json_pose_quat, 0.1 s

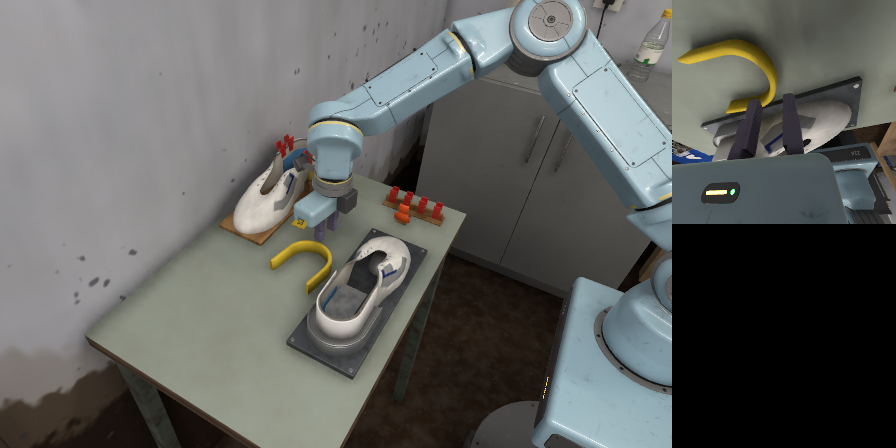R 612 78 71, 0 1 -100, -16 -99 -1, 25. Camera 322 631 638, 33 -66 -67, -87 -49 5
{"arm": {"position": [0.612, 0.078, 0.071], "rotation": [0.003, -0.997, 0.082, 0.000], "gripper": 0.025}}

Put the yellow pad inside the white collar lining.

{"arm": {"position": [0.613, 0.078, 0.071], "rotation": [0.001, -0.997, 0.080, 0.000]}}
